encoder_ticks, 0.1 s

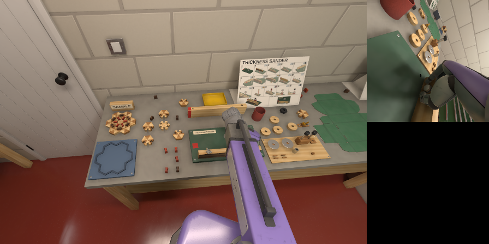R joints -16 76 73 -43 -95 81, 552 14 44, -34 -21 -92, 37 -93 7, 10, tips 15 28 121, 16 69 123, 6 36 86, -9 31 78, -18 32 70. Torso joints 697. Base. Camera 26 196 829, 57 20 -80, 33 -94 0
1861,2917,73,1560,972,2972,10,15,28,121,16,69,123,6,36,86,-9,31,78,-18,32,70,697,0,0,2048

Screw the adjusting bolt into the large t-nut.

1920,2947,75,1695,977,2869,11,15,27,122,15,68,123,6,37,87,-9,31,77,-18,33,71,697,0,0,2048
